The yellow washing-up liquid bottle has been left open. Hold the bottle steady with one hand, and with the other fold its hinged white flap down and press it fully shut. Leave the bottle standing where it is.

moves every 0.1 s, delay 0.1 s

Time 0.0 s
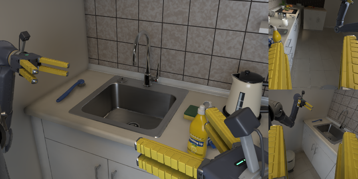C527 R519562341449507585585493552110e549644278 L437584448586509450453478414110e367662463

hold
R502502503 L504501501
R505505508 L510501502
R511510518499501500500 L521502504
R517516528499502500500 L533504505
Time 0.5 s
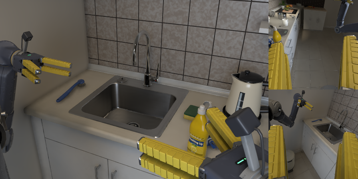C527 R520563342448507585585493552110e549644279 L439584449586509450453478414110e367661464

R520520534499502500500 L541505506
R521521535499502500500e492512510 L544504506
R521522535499503500500e493511512 L544503506500498501500
R522522536499503500500 L544503505500496503500
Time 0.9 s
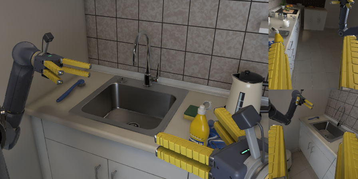C527 R528571355450508586586494550110e547648282 L455586451586509450453478415110e372660467

R521522536499503500500 L544502505500493506500
R521522536498503500500 L544502505501490509500e508471525
R521522536498503500500 L543502505501487512500e508462529
R521522535499503500500 L543502505501486513500
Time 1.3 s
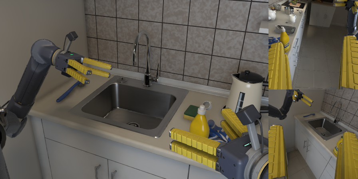C527 R538581373453510588588495548110e544652286 L477587453589519459464474410110e377650476

R519521532499503500500 L541501504501487512500
R517520529499503500500 L537500503501488510500
R515517527499503500500e496504514 L533500503500489509500
R514515524 L528500503500491508500e514456518
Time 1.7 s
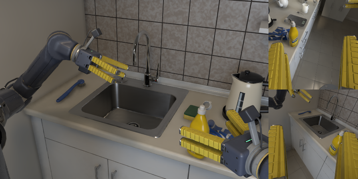C527 R545589385455511589589496546110e543653291 L492588455590534473483471406110e381629489

R512514521499502500500 L525500503500492507500e514460514
R511513518499502500500 L523500503501493507500e522472511
R511513519499502500500 L524500503501493507500
R512515522499502500500 L527500503500492507500
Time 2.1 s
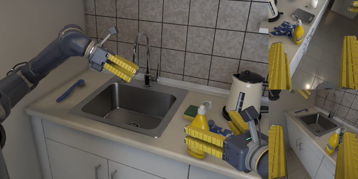C527 R550596395457512590590497543110e541654296 L504588456588546485499471404110e389613496

R512516523499502500500 L529500502500491508500
R514518525499502500500 L532500503501490509500
R517521530499503500500 L537501503501489511500
R517524533499503500500 L541501504501488512500
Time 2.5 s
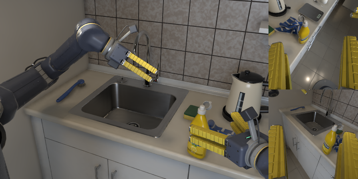C527 R556603406459513590591497542110e541653301 L517588458582557497516472405110e409609497

R517526535499503500500e494500522 L543501504501487513500
R517526534499503500500e494499524 L543501504501487513500
R516527534499503500500 L543502505501487513500
R515528534498503500500 L543503506501487513500e544458486
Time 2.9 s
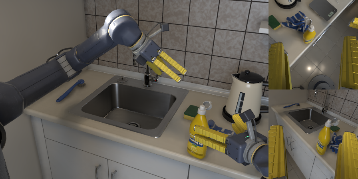C527 R563615421462514591592498539110e539653310 L536589459569572511538478410110e434598495

R515529534498503500500 L542504507501487513500e538450485
R513530533499503500500 L541504509501487512500e536449481
R511532532499503500500 L541507510501487512500e538457476
R509532529498503500500 L538509512501488512500e538467473
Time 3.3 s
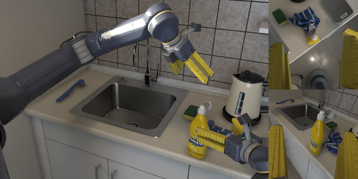C527 R569627435464515592593499536110e537650320 L554591463550583524558488419110e452578487

R506530525498503500500 L532512513501490511500e534474474
R503526519499503500500 L525512513501491508500e527483478
R500518513 L516509510501494505500
R500511506 L509506506500497503500
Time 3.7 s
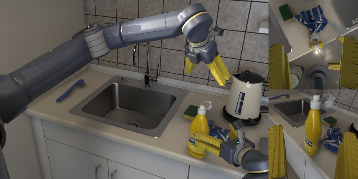C527 R571638444466517593594500534110e533648328 L566595468534589530569498428110e467566477

L503504503
R500501501
hold
R500500500
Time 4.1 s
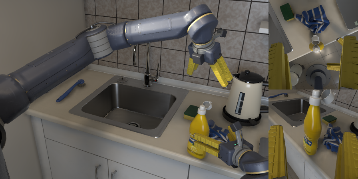C527 R571641446467517593594500533110e532649329 L568596469531590531571500430110e470566474

R499501502 L501501500500500500460
R497503507 L502502501500500500460
R494507516 L504505503500500500460
R491513524 L506509505500500500460
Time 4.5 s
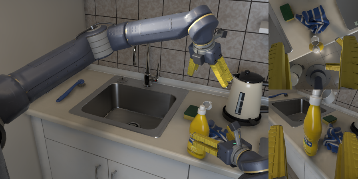C527 R570642447467517593594500533110e532649330 L568597470531590531571500430109e470566474

R489517531499501500491 L508513507500500500460
R488517533 L510518509500500500460
R488515532500500500475 L511521510500500500460
R490510528 L512523511500500500460
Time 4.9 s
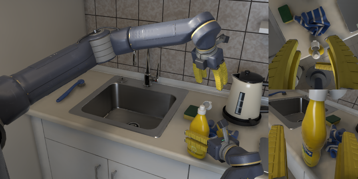C527 R565649461467517593594500533104e528645339 L572603473530590531571500430054e472570474

R493505522500501499460 L511523511500500499460
R496502514499501499460 L510523510501500499467
R498501507 L510524509
R499500503 L510525508
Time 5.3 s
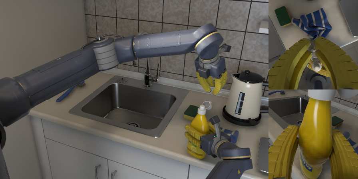C527 R562651469468518593594500533054e526638348 L577613478531590531571500430000e475576472

R500500501500500500495 L508524508
L506519507e502506499
L504515504
L503508502
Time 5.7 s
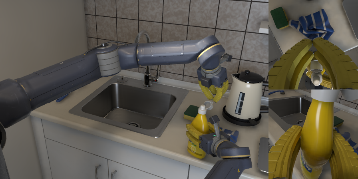C527 R562651470468518593594500533046e526637349 L580623481531590532571500430000e477581471

L502506502
R500500500500500500496 L501502501
R500500500500500500509
hold
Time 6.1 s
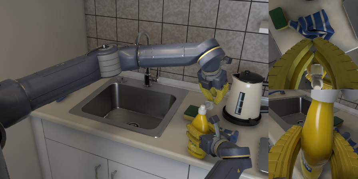C527 R562651470468518593594500533044e526637349 L581625481531590532571500430000e477582471

hold
hold
hold
hold
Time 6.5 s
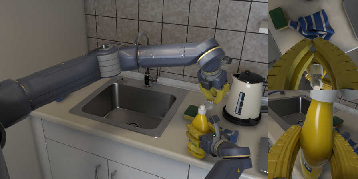C527 R562651470468518593594500533047e526637349 L581625481531590532571500430000e477582471

L504509501500503500500
L507518500500506500500
L502521497499505500500
L495516494
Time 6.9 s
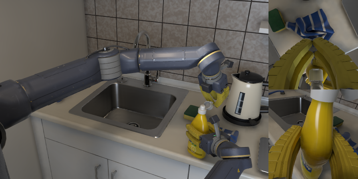C527 R562651470468518593594500533047e526637349 L582630481532590530567500426000e478585471

L491509492500501500500
L490504491
L491494492
L493487494
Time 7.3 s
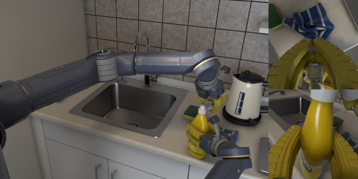C527 R562651470468518593594500533047e526637349 L579633478533590529566500425000e475587473

L494483495
L495482496
L496480497
L496481496
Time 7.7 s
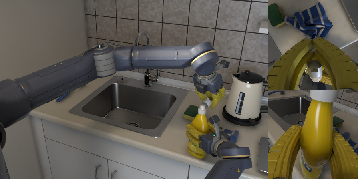C527 R562651470468518593594500533047e526637349 L576625476533590529566500425000e473583475

L495483496
L494486495
L494489494
L493491494
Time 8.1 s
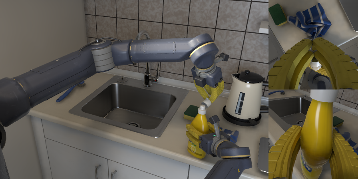C527 R562651470468518593594500533047e526637349 L574619474533590529566500425000e472579475

L492495493
L492498493
L492501492
L492502493
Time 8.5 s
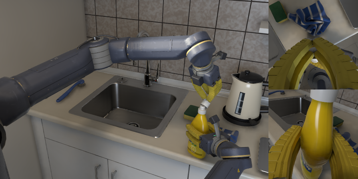C527 R562651470468518593594500533047e526637349 L571617471533590529566500425000e470577477

L492504493
L493506494
L495507496
L497507498
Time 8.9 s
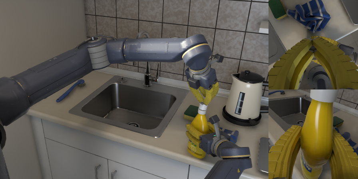C527 R562651470468518593594500533047e526637349 L568618468533590529566500425000e468577478

L499505499
L500504499
L500504500
hold
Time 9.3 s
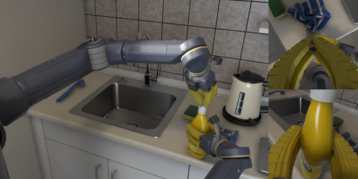C527 R562651470468518593594500533047e526637349 L567620467533590529566500425000e467579479

hold
hold
L501499500
R500500500500500500540 L500494500500500500540
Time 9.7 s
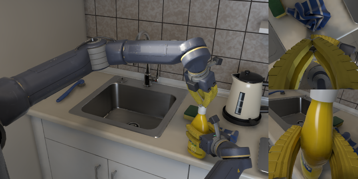C527 R562651470468518593594500533047e526637349 L567620467533590529566500425000e467579479

R500500500500500500540 L499487500500500500540
R500500500500500500540 L498481499500500500540
R500500500500500500540 L495475497500500500540
R500500500500500500540 L492473496500500500540
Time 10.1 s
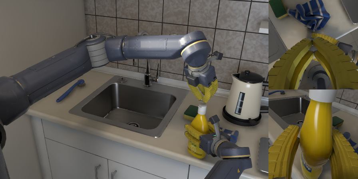C527 R562651470468518593594500533065e526637349 L566614467533590529566500425002e467576479

R501500496500500500539 L489473495500500500540
R503500492 L487474494500500500540
R506499484 L485476493500500500540
R508498476e503520481 L483478493500500500540
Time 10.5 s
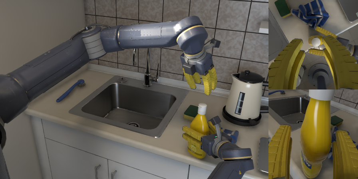C527 R563651467468518593594500533090e526639347 L561603464533590529566500425041e464568479

R511497468 L481479492500500500540
R512494464 L480481490500500501540
R513490462 L479482489500500501539
R512487463 L479484490
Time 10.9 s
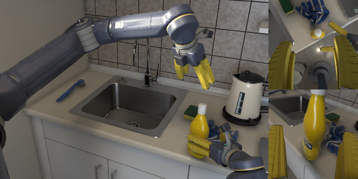C527 R568649453468518593595500533110e529647337 L553594461533590529566500425092e459562481

R510485468 L481487492
R509485474 L485490493
R506487483 L490494495
R503491490 L494497497
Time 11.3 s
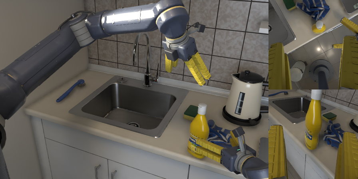C527 R572643440468518593595500533110e533651325 L546589457533590529566500425110e454558482

R502496496 L497499499
hold
hold
hold
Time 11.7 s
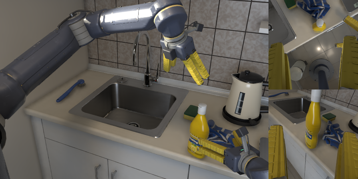C527 R573641439468518593594500533110e534651323 L544588457533590529566500425110e453557482

hold
hold
hold
hold
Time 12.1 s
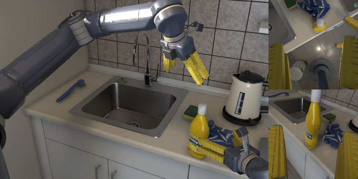C527 R573641439468518593594500533110e534651323 L544588457533590529566500425110e454557482

hold
hold
hold
hold
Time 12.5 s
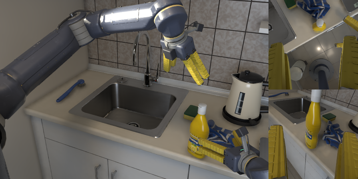C527 R573641439468518593594500533110e534651323 L545588457533590529566500425110e454557482

done
